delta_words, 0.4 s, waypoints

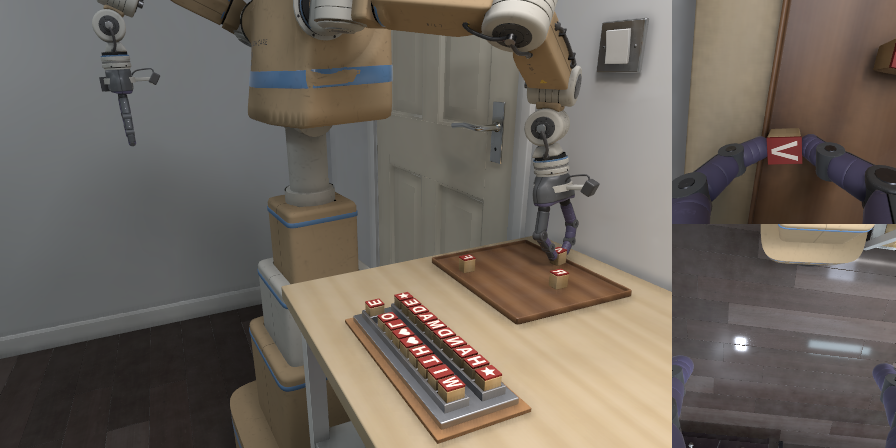R -487 144 1111, 0 100 0, 42 0 -91, 126, tips 0 -74 146, 0 74 147. L 408 362 837, 13 98 -13, -86 5 -51, 19, tips 0 19 146, 0 -17 146. Base. Camera 395, -2 33 94, 100 5 0

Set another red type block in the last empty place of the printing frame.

R right 0 tipaway 0 L up 18 close 15t500489497i500515494 B500500500
